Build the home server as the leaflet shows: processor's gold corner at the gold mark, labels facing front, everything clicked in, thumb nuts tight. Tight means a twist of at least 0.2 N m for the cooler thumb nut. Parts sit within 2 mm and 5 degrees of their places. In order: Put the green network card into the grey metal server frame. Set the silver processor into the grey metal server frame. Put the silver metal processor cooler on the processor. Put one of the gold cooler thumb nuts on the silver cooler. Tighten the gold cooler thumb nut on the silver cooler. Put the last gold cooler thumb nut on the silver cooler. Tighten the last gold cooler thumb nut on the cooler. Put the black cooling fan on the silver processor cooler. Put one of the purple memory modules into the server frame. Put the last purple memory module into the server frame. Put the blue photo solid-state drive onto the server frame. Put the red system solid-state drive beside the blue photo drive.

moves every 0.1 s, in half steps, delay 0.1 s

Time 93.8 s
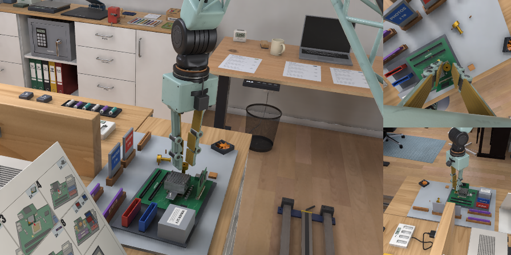C527 R508639490500600500580500560031e538457430

R478482533485470486500
R469506545481460483500
R465512546481458481500
R462516549480458479500
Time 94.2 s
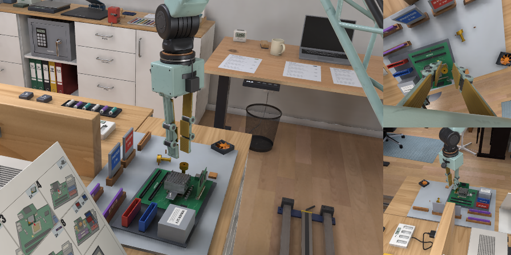C527 R503637498511599489563501578035e531466436

R462518549480458479500
R464518549480460479500
R464518549482460479500
R465518550481462477500
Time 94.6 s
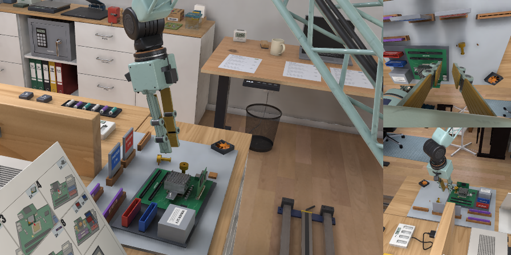C527 R495640508530593480538507592035e518486446

R463518551481464477500
R463520551481466477500
R464520549482468479500
R475532538487476481500
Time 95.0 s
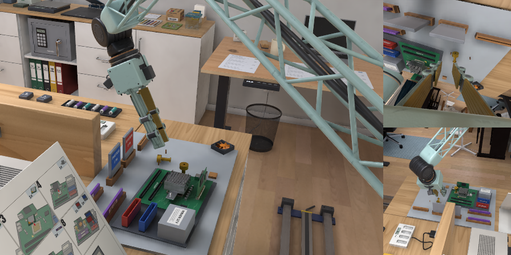C527 R487642519548585476517518597035e505513453

R491548524493484486500
R500542511497490491500
hold
hold
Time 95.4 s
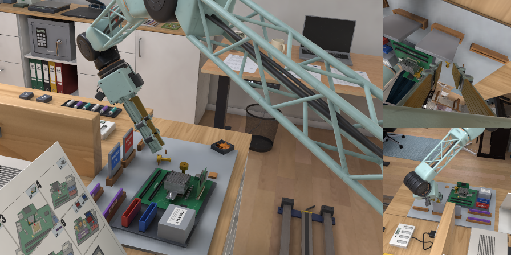C527 R486649522555580476511521597035e500528456

R500500500
hold
hold
R500452500503498501540
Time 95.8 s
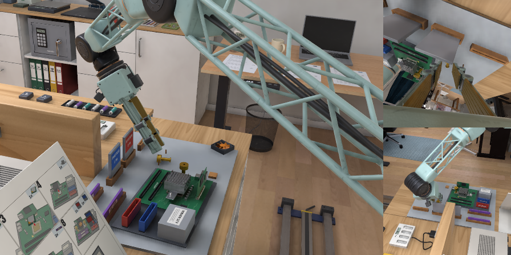C527 R486649522555580477511521597035e499527455

R497406499504496501540
R496376499507496502540
R494386500506496500540
R496386499506498500540
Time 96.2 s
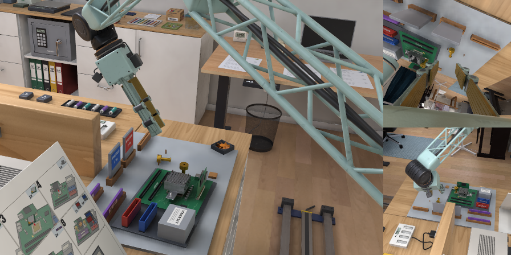C527 R485628522555582482507516598069e501510449

R496382499506498500540
R494384500504498499500
R491388499504496499500
R487392498506496498500
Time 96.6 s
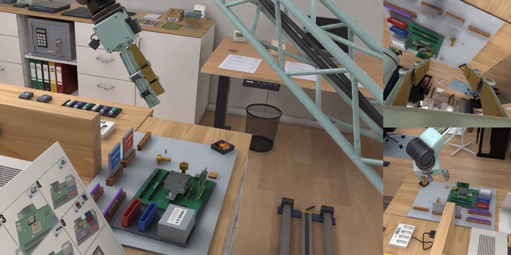C527 R484604522555583487505512599109e504495443

R484408497508494499500
R485488499508494499500
R491570499508496499500
R494620502508496497500
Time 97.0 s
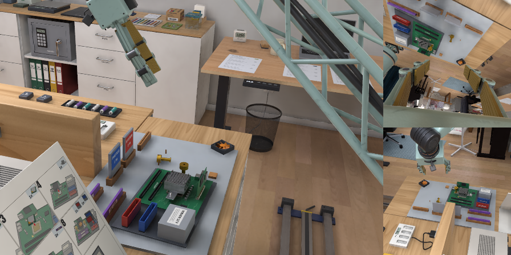C527 R481599521554584495501505600109e504488438

R496620499506496498500
R496614499507496502500
R496610499508496504500
R496568499
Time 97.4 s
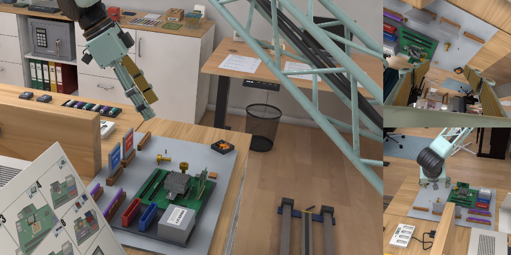C527 R481624521556583499499502600109e499498441

R497524499
hold
hold
R507458502494502500460
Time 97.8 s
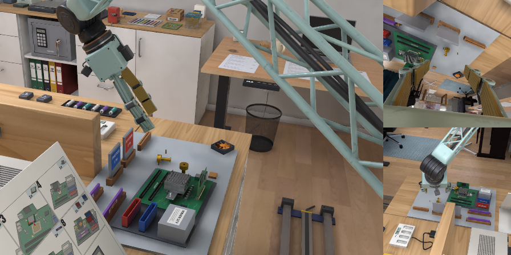C527 R480627521555584501498500600109e498498440

R514428504489506498460
R520474504484508497460
R522560503483510495460
R518612504483510493460
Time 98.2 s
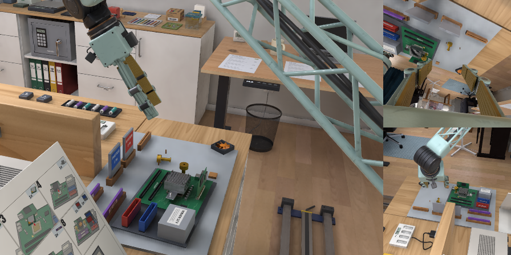C527 R484623522555583491503509600081e501502445

R511614502485508495460
R506610500486508496469
R504606499488506496500
R504568499493504498500
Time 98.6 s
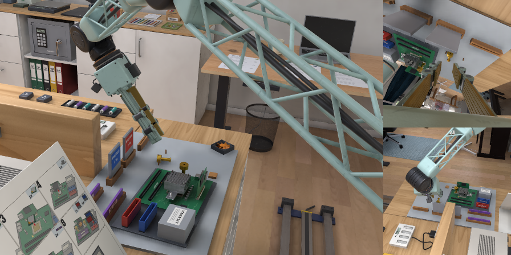C527 R486646522558579478510520598035e498527454

hold
hold
hold
R519468517505496502540
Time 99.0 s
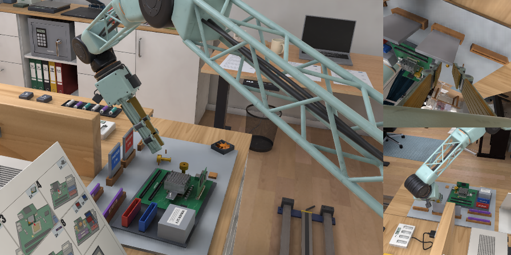C527 R486650522558579477510521597035e498529455

R537434534511494502540
R547410539514492504540
R545416537515492505540
R542416536514490504540
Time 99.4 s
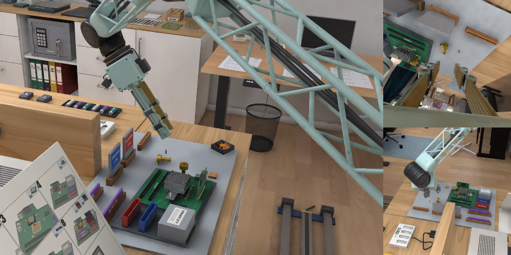C527 R494634529557581487505513599063e505512453

R537416534516490503540
R512432517516492503533
R483452495516494503500
R450488471
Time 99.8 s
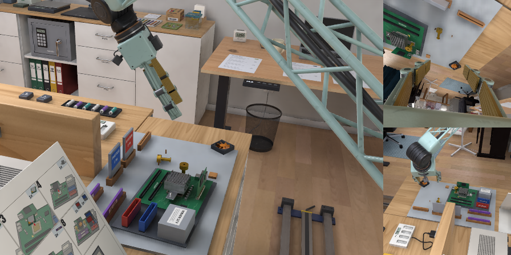C527 R498620533554584499499502600110e510494446

R429520455504498499500
R421538449
R425536450
R453522468
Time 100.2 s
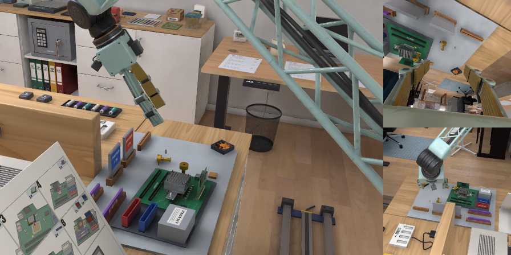C527 R483625523555583501498499600110e500497441

R483510487
R502500499499500503500
hold
R501492502499500503460
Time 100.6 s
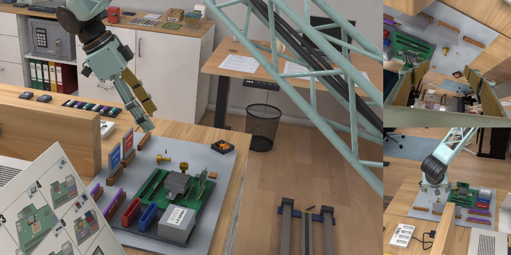C527 R480627521555584501498500600110e498497440

R507454502494502500460
R513418502491504499460
R520432504489508498460
R522478503486508496460
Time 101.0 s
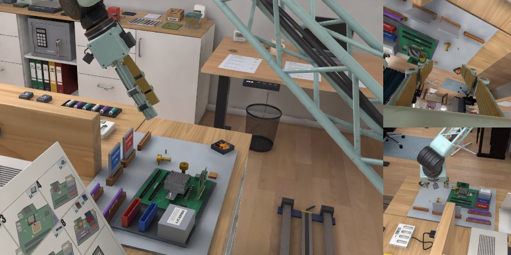C527 R483614521555584496500504600077e502494440

R518546502483508495460
R510588499485508495472
R504616501487506494500
R504618499488504496500
